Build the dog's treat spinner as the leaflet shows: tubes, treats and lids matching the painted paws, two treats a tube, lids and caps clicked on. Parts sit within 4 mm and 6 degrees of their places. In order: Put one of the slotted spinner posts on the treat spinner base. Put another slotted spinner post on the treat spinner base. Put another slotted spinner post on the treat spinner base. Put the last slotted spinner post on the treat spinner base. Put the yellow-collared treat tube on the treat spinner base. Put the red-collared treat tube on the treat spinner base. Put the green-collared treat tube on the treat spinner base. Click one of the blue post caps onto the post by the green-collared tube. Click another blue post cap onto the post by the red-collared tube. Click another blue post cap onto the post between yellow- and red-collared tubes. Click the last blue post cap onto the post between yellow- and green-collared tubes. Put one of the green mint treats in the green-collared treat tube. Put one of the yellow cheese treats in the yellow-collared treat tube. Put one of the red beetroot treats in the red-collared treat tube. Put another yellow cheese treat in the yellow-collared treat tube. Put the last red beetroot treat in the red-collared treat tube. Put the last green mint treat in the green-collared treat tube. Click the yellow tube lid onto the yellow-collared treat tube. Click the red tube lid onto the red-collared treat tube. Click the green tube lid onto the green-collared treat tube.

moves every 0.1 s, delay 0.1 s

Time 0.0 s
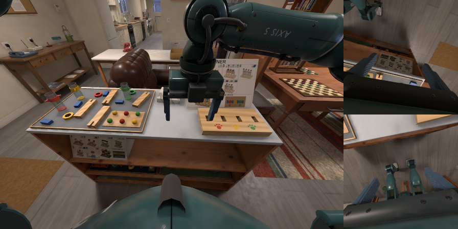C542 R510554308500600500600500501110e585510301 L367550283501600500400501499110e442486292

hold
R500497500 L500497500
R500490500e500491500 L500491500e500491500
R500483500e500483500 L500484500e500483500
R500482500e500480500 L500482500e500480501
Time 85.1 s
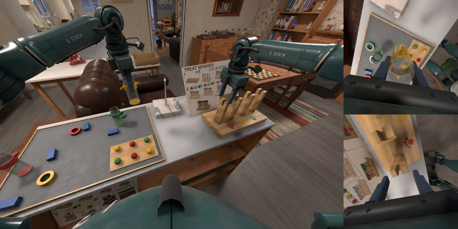C542 R559572362499600500511500401063e598516296 L459555356500600499563500422046e412520302

R488475495500541499500 L554477511500480500500e553476511
R491481495500532499500 L541482508500485500500
R495488497500521499500 L526489505500490500500
R497495499500510500500 L511495503500495499500
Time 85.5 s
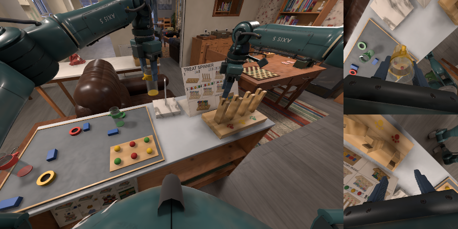C542 R556564360500600500468500405064e596512296 L475548360500600500578500437046e427513306

hold
hold
R500500500 L500500500
hold
B501497495
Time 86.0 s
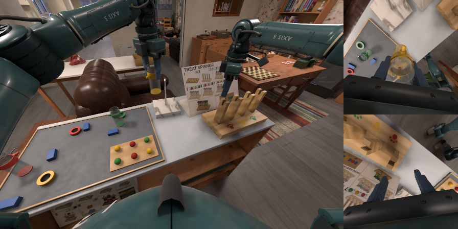C542 R555564360500600500463500407064e596511296 L477547360500600500580499439046e431513306

B504492487
B507485477
B510479468
B512474459
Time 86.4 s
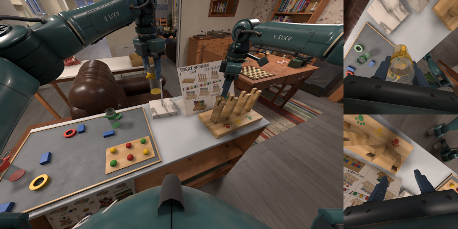C542 R556564360500600500463500407064e598511295 L477547361501600500579499439046e433513308

B513470452
B514466447
B515464444
B516462441
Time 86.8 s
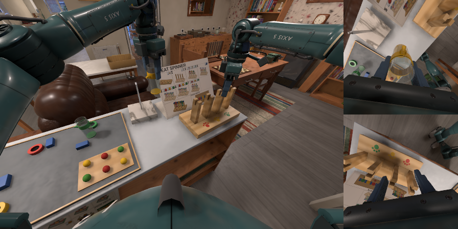C542 R556564360500600500463500407064e599511295 L477547360501600500579499439046e435513308

B516462440
B516462441
B516464444
B514467448
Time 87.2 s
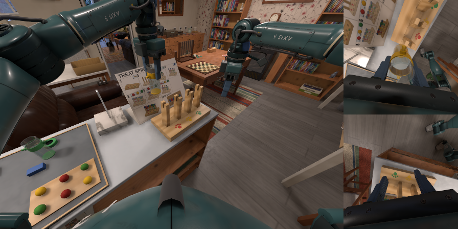C542 R555564360500600500463500407064e599511295 L477547360500600500579500439046e434513308

B513471453
B511476461
B509481469
B506486479
